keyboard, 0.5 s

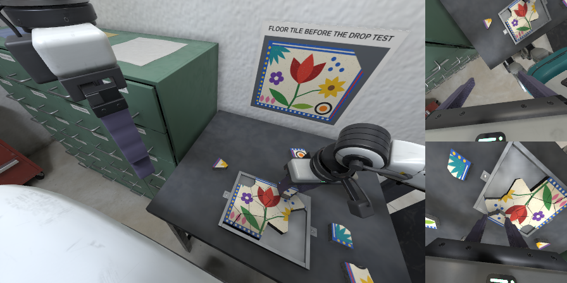R 239 438 224, 0 97 22, -100 0 0, 51. L -144 193 183, 0 100 0, 63 0 -77, 128. Base. Camera 500, 0 72 69, 100 0 0

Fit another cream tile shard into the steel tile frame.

R> d2 f5 w4 e1 x10
